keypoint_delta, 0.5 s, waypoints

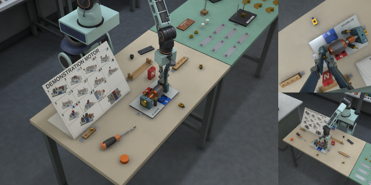R 129 1206 1314, 0 100 0, -80 0 -60, 11. Base. Camera 1301, 0 71 71, 100 0 0

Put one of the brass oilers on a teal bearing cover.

R500502500491500493509500507 B500500500
